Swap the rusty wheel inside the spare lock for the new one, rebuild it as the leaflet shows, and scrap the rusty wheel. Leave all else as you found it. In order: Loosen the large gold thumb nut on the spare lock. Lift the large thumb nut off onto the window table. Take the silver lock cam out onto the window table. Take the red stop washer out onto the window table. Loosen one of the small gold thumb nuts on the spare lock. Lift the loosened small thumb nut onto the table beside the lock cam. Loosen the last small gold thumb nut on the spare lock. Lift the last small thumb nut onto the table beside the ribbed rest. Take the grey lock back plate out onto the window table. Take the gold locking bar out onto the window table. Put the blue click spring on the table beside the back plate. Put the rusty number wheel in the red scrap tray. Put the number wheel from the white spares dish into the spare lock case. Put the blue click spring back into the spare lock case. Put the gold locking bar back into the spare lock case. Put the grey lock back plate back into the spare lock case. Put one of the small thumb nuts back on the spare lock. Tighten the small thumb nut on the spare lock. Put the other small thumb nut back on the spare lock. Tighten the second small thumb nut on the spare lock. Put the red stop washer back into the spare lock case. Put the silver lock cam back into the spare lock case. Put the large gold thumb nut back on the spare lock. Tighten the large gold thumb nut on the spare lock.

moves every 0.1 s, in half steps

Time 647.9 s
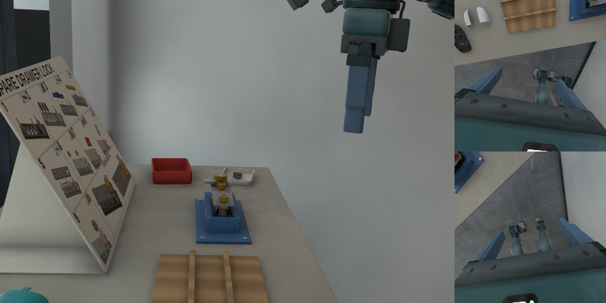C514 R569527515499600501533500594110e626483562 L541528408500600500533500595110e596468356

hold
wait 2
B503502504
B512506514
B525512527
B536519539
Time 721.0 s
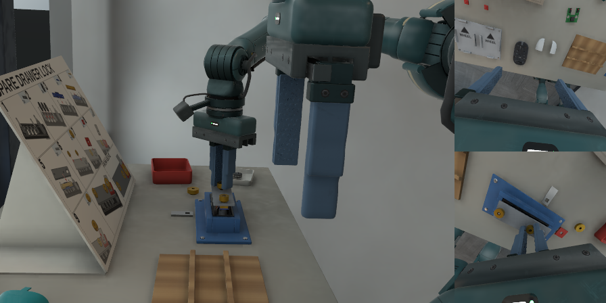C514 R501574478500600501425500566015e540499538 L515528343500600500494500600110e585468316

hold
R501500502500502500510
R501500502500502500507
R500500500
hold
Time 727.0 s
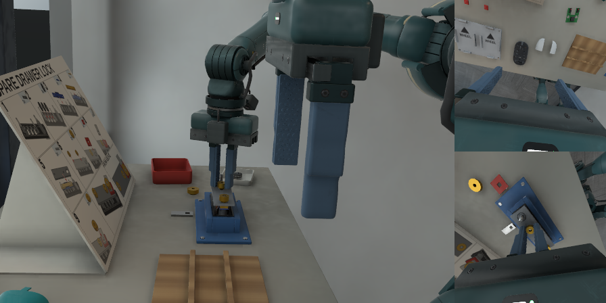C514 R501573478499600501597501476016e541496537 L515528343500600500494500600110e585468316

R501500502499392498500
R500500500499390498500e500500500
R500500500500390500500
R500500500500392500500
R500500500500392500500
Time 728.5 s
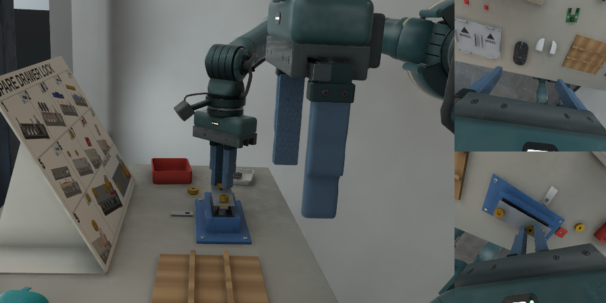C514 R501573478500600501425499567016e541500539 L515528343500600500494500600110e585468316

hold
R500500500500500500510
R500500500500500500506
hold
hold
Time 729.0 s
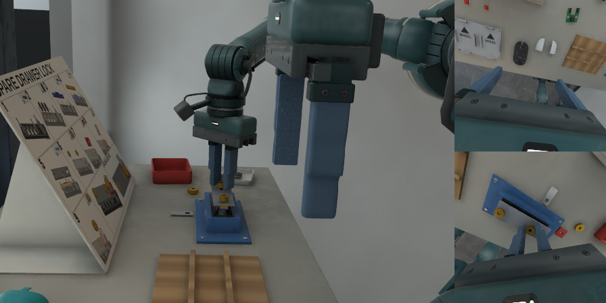C514 R501573478500600501425499567022e541500538 L515528343500600500494500600110e585468316

R500500500500524500500
R500500500500568500500e501494502
R500500500500598500500
R500500500500608500500
R500502500500610500500e499492496
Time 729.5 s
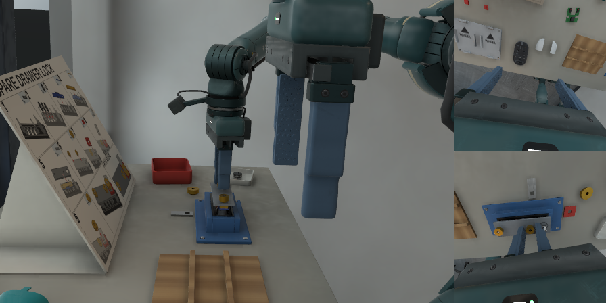C514 R501573478500600500491500600022e541499538 L515528343500600500494500600110e585468316

R500500500500610500500
R500498500500608500500
R501500502500608500500
R500502500500610500500e500496500
R500500500500610500500
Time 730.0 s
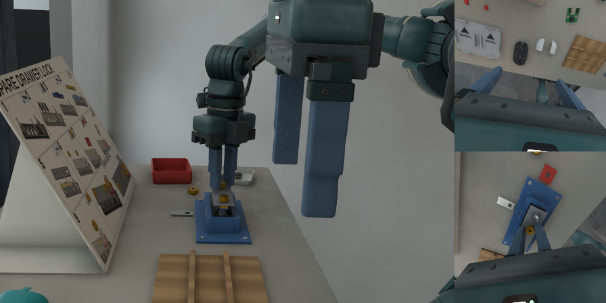C514 R501574478500600500574500567022e541498538 L515528343500600500494500600110e585468316

R500500500500608500500
R500500500500608500500e499490496
R500500500500608500500
R500498500500610500500
R500500500500608500500
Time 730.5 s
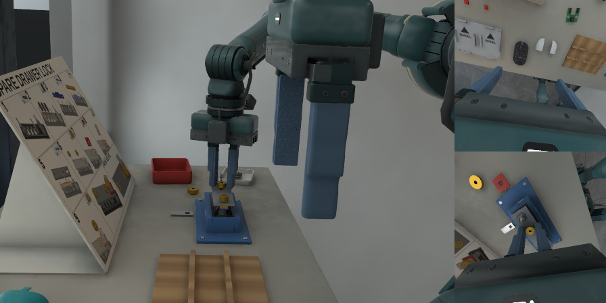C514 R501573478500600500596500472022e541496538 L515528343500600500494500600110e585468316

R500500500502610499500
R500500500502610499500e498490494
R500500500500608500500
R500500500500608500500
R500500500500608500500
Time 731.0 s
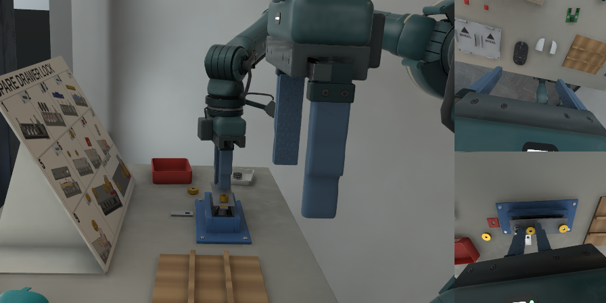C514 R501574478500600500515500401022e541495537 L515528343500600500494500600110e585468316

R499500498501608502500e500490497
R499500498501608502500
R500500500502610499500
R501500502500610500500e500490497
R500500500500608500500
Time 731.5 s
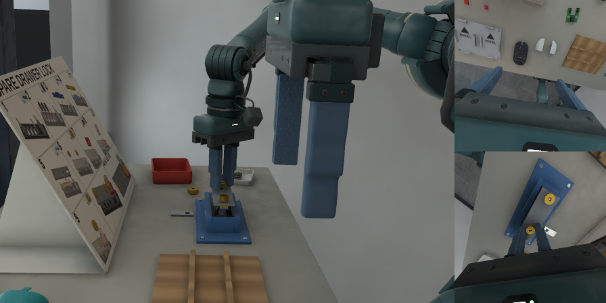C514 R501574478500600500430500428022e540493536 L515528343500600500494500600110e585468316

R500500500500608500500
R500500500500610500500e499486493
R500500500500610500500
R500498500500584500500
R500500500500540500500
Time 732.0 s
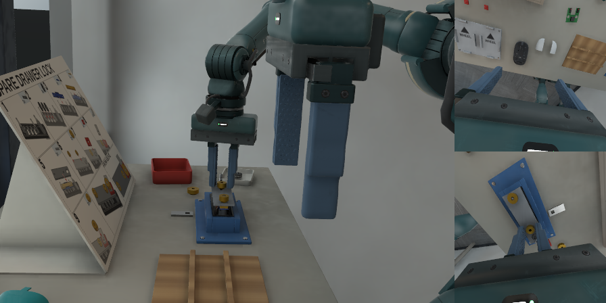C514 R501573478499600500401499516022e540490535 L515528343500600500494500600110e585468316

R500500500500510500500
hold
hold
R500500500500500500478
hold
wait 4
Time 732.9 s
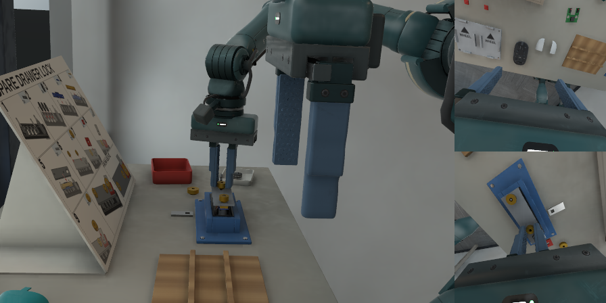C514 R501573478499600500402499521015e540490535 L515528343500600500494500600110e585468316

hold
hold
R500500500500476500500
R500500500500434500500
R500500500500406500500
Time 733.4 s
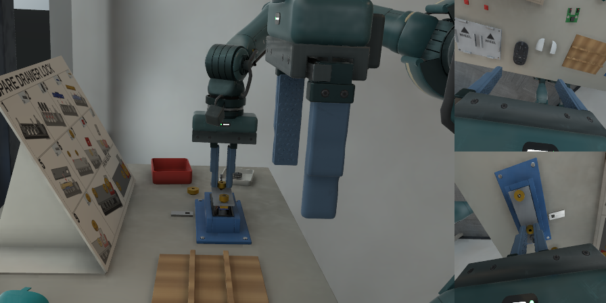C514 R501573478499600500401500488015e540491535 L515528343500600500494500600110e585468316

R500500500500398500500
R500500500500396500500e500506503
R500500500500396500500
R500500500500396500500
R500500500500396500500
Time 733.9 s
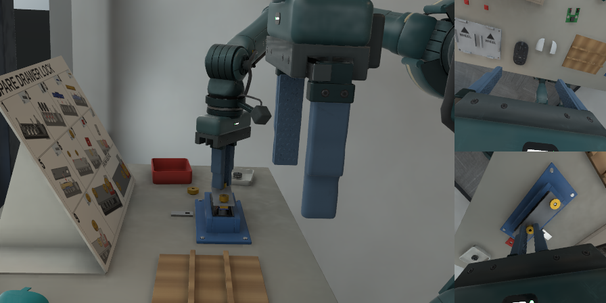C514 R501573478500600500455500411015e540493536 L515528343500600500494500600110e585468316

R500500500500396500500e500502500
R501500502500396500500
R501500502500396500500
R500500500500396500500
R500500500500396500500e499502498
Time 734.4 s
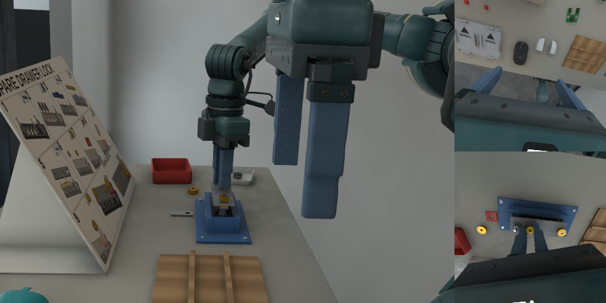C514 R501573478500600500549501413015e540495537 L515528343500600500494500600110e585468316

R500500500499396498500
R501500502500396500500
R501500502500394500500
R501500502499394498500
R500500500499396498500e500502500
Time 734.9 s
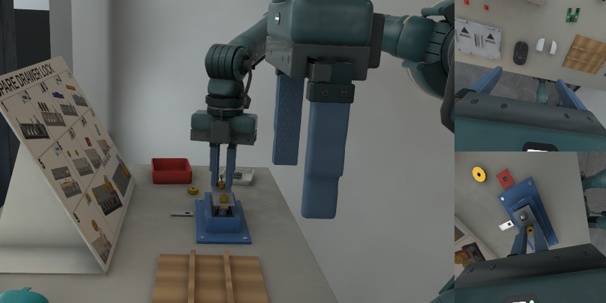C514 R501573478500600500600500493015e541497538 L515528343500600500494500600110e585468316

R500500500500398500500
R500500500500396500500
R501500502499396498500
R501500502500396500500e500500500
R500500500500396500500
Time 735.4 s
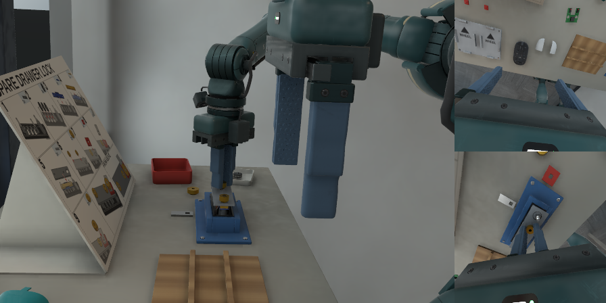C514 R501573478499600501561500579015e541498538 L515528343500600500494500600110e585468316

R500500500499396498500
R500500500499396498500
R500500500500396500500e500500500
R500500500500396500500
R500500500500396500500
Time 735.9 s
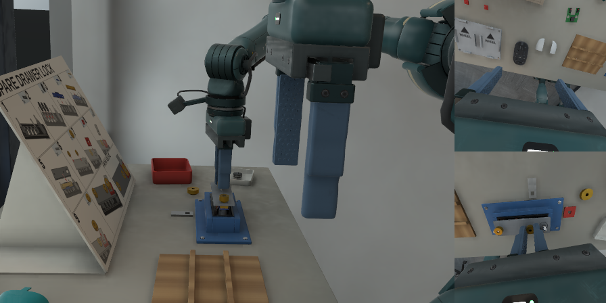C514 R501573478500600501468499595015e541499538 L515528343500600500494500600110e585468316

R500498500498418501500
R500492500500460500500
R500488500
R500486500500500500500
R500488500
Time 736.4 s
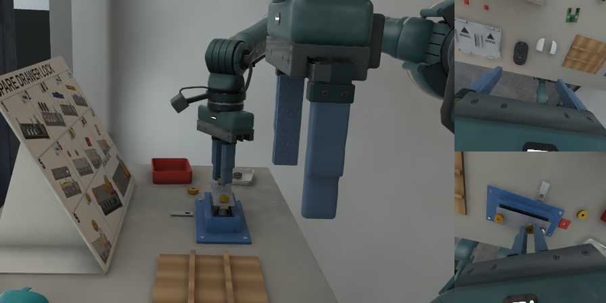C514 R501571478500600500444499583015e541499539 L515528343500600500494500600110e585468316

hold
hold
hold
R500498500500516500504
R498494501500532500500e499488496
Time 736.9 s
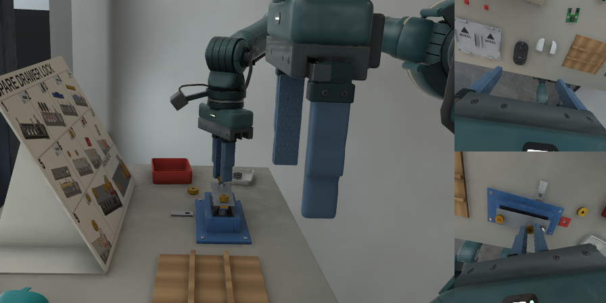C514 R501570478500600500451500587015e541498539 L515528343500600500494500600110e585468316

R493488504500538500500
R484484508500538500500
R476488515500536500500
R468492518500536500500
R467496520500538500500
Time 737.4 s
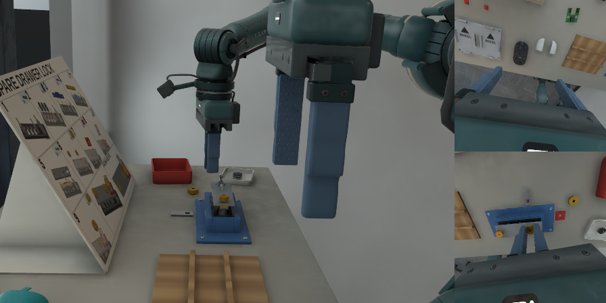C514 R495567482500600500484500599015e541496539 L515528343500600500494500600110e585468316

R467498520500538500500
R467500520500536500500
R467504520500536500500
R468512518500536500500
R470520517501536502500
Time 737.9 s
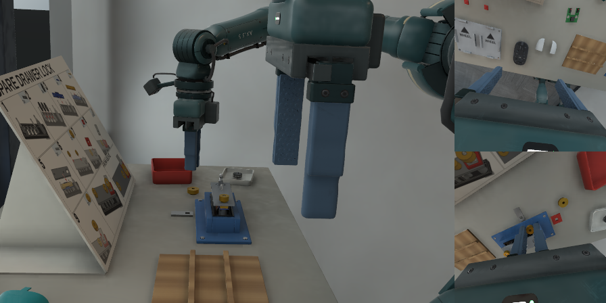C514 R486569487500600500520500598015e540498537 L515528343500600500494500600110e585468316

R476526515501538502500
R480530511500538500500
R485536510500536500500
R488538507500536500500e492510491
R493538504500538500500
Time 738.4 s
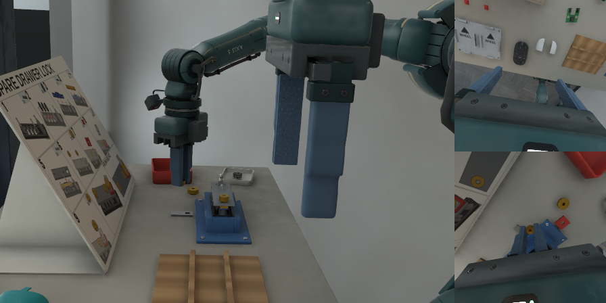C514 R481578490500600500553500585015e538501535 L515528343500600500494500600110e585468316

R496536501500538500500
R497536503500536500500
R498534501500536500500
R500526500500536500500
R502520499500538500500
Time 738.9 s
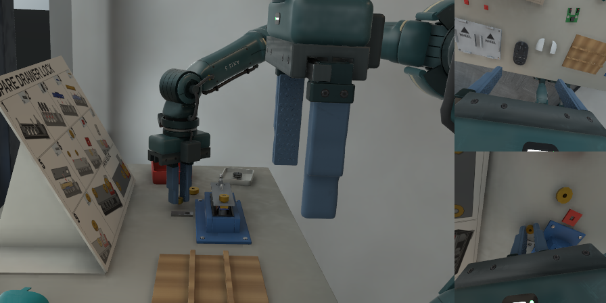C514 R481586490500600500579500561015e536505533 L515528343500600500494500600110e585468316

R500512500500538500500
R500508500500534500500
R500504500500520500500
hold
hold
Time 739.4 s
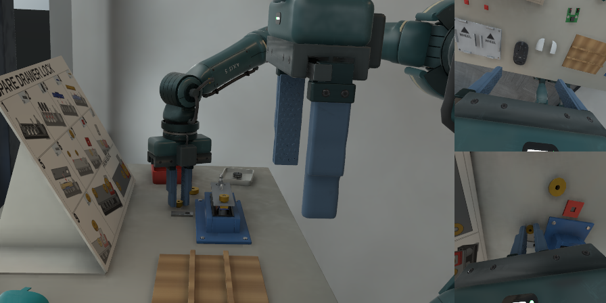C514 R481588490500600500590500544015e536506533 L515528343500600500494500600110e585468316

R501502502500500500511
R501500502
hold
hold
R500492500
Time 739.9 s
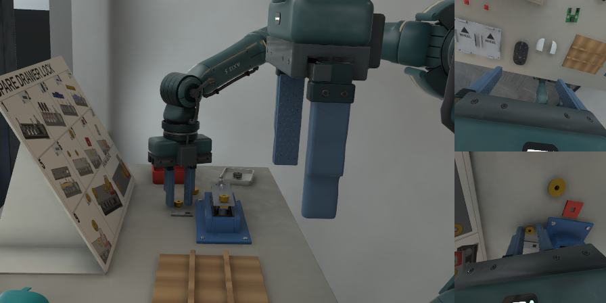C514 R481587490500600500590500544026e536506533 L515528343500600500494500600110e585468316

R500482500500502500500
R499468498500514500500
R499458498500528500500
R502454499502534499500e503472500
R503452497500536500500e504470502
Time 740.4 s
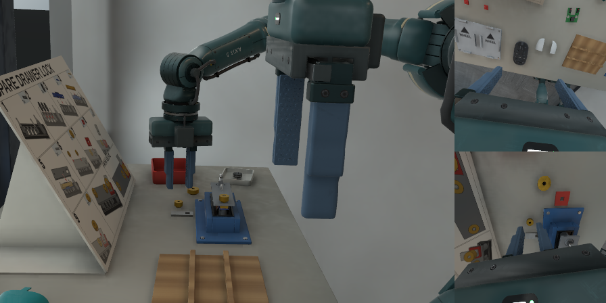C514 R481577490500600500597500524026e537501534 L515528343500600500494500600110e585468316

R508454491500536500500
R511458485500536500500
R518464478502536499500
R523472471502536499500
R526482466500536500500
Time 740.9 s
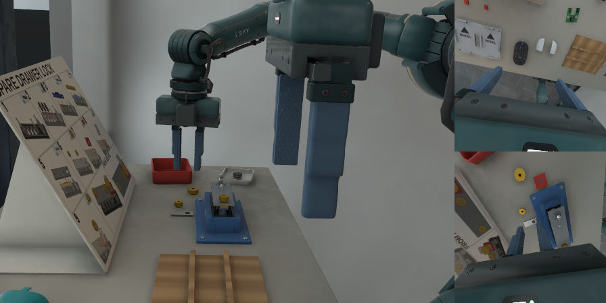C514 R486568484500600501599500489026e538495534 L515528343500600500494500600110e585468316

R529490463500536500500
R529496460500536500500
R529500460499536498500
R531500462499536498500
R531500462500536500500e494484484
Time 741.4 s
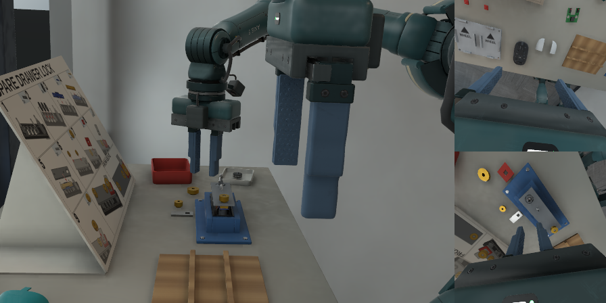C514 R494567473500600500590500457026e537493532 L515528343500600500494500600110e585468316

R531502462500536500500
R529502460500536500500
R529508463500536500500
R526514466500536500500
R521522475502536499500
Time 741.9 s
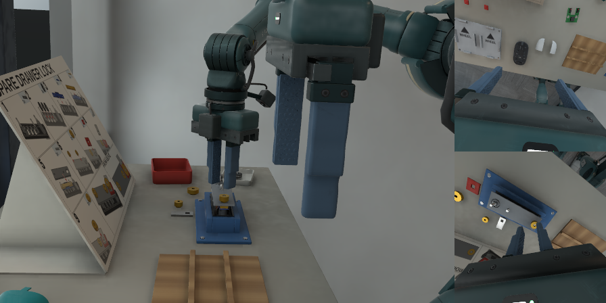C514 R501569463500600500570500429026e535490527 L515528343500600500494500600110e585468316

R513526484500536497500
R505524493499536498500
R500518497500536500500
R500510500501534502500
R500506500500532500500
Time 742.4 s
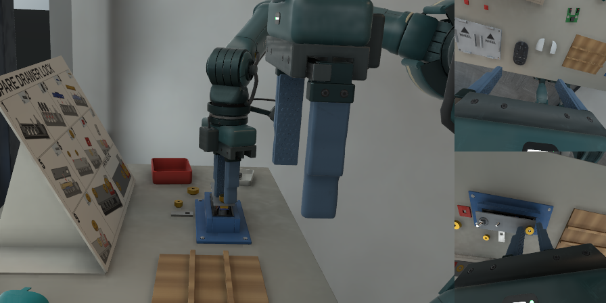C514 R502574462500600500543500410026e533492524 L515528343500600500494500600110e585468316

R500502500500520500500
hold
hold
hold
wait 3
R498500501498506501474
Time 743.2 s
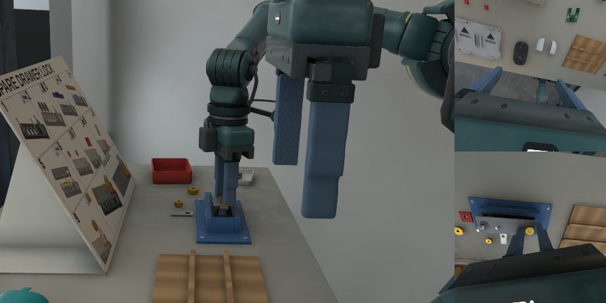C514 R502574462500600500537500407026e533492524 L515528343500600500494500600110e585468316

R497500503498510501500
R498500501500508500500
R500500500500496500500e499494496
R500500500500458500500e501496502
R500500500500420500500
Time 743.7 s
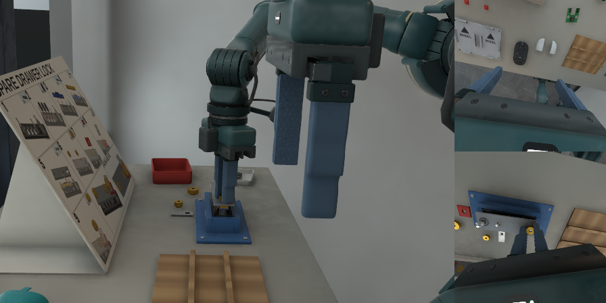C514 R502574462500600500545500411015e534491524 L515528343500600500494500600110e585468316

R500500500500404500500
R500500500498400501500
R500500500498398501500e501506504
R500500500500398500500
R500500500500400500500
